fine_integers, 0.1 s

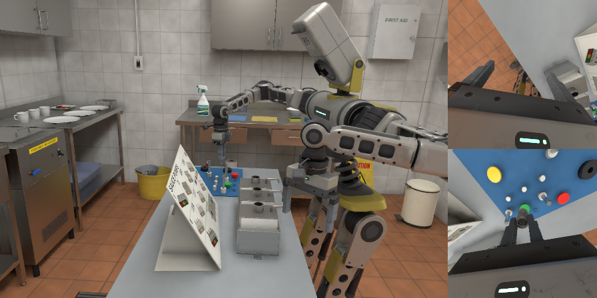R 405 -341 156, -5 2 -100, -48 -88 0, 23. L 310 380 233, 1 0 -100, 55 -84 0, 110. Base. Camera 629 1033 607, -16 -94 -29, -99 16 2
40514,-34110,15600,-30326,7730,862,2287,30972,37986,23306,30091,8968,97,11000,0,0,0

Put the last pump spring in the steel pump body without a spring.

39586,-28562,18496,-30197,7554,1514,1797,30946,37976,23301,30088,8967,89,11000,-7,-1,-1
